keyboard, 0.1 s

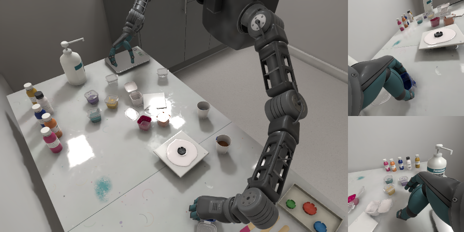R -241 659 956, 22 75 -62, -94 0 -34, 66, tips 15 6 125, 21 87 126, 4 87 125, -13 87 122. L 110 756 282, 2 99 14, 98 1 -20, 44, tips 16 -14 125, 21 -72 125, 5 -74 125, -13 -72 122. Base. Camera 787, 0 74 68, 100 0 0

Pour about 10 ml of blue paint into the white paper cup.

L> x15
